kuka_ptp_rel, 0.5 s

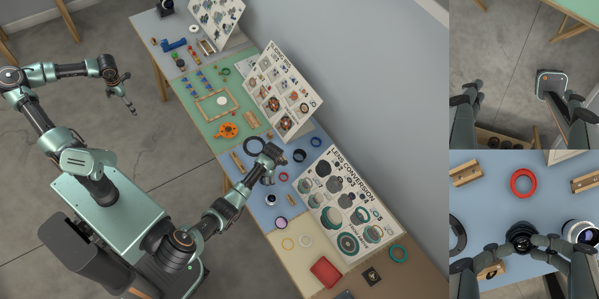R joints 40 -2 59 -2 -99 128, 617 -216 52, 0 0 -100, -60 -80 0, 23, tips 0 -23 129, 12 17 131, -12 16 131. L joints -6 105 119 -80 77 -61, 395 424 274, 0 0 -100, 0 -100 0, 126, tips 0 75 145, 12 -74 147, -12 -74 147. Torso joints 804. Base. Camera -9 -473 1535, 36 29 -88, 65 -76 1

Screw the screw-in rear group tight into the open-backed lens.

R: PTP_REL {A1 -0.28, A2 0.03, A3 0.50, A4 0.01, A5 -0.18, A6 5.78}
R: GRIP(8.2)
L: PTP_REL {A1 0.17, A2 -0.21, A3 0.08, A4 -0.14, A5 0.22, A6 0.09}
